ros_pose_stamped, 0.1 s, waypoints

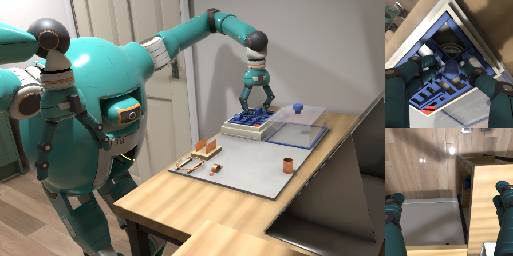R 311 -295 161, 0 0 -100, 0 100 0, 126, tips 0 -75 146, 12 74 147, -12 74 147. L 398 386 65, 1 -4 -100, 71 70 -2, 36, tips 0 27 145, 12 -26 146, -12 -26 147. Base. Camera 878 -652 437, -56 75 -35, 82 57 -8
right_pose: {position: {x: 0.3111, y: -0.2949, z: 0.1611}, orientation: {x: 0.000, y: 1.000, z: 0.000, w: 0.001}}
right_gripper: {position: 0.1261}
right_thumb: {thumb_x: 0.0000, thumb_y: -0.0749, thumb_z: 0.1456}
right_index: {index_x: 0.0115, index_y: 0.0736, index_z: 0.1467}
right_middle: {middle_x: -0.0115, middle_y: 0.0736, middle_z: 0.1467}
left_pose: {position: {x: 0.3985, y: 0.3862, z: 0.0646}, orientation: {x: 0.384, y: 0.923, z: -0.017, w: 0.012}}
left_gripper: {position: 0.0362}
left_thumb: {thumb_x: 0.0000, thumb_y: 0.0271, thumb_z: 0.1453}
left_index: {index_x: 0.0115, index_y: -0.0260, index_z: 0.1464}
left_middle: {middle_x: -0.0115, middle_y: -0.0264, middle_z: 0.1468}
base: {forward: 0.0000, left: 0.0000, turn_left: 0.000}

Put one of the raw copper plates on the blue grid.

left_pose: {position: {x: 0.3983, y: 0.3852, z: 0.0836}, orientation: {x: 0.384, y: 0.923, z: -0.014, w: 0.007}}
left_gripper: {position: 0.0317}
left_thumb: {thumb_x: 0.0000, thumb_y: 0.0231, thumb_z: 0.1453}
left_index: {index_x: 0.0115, index_y: -0.0220, index_z: 0.1464}
left_middle: {middle_x: -0.0115, middle_y: -0.0214, middle_z: 0.1468}
base: {forward: 0.0000, left: -0.0005, turn_left: 0.000}
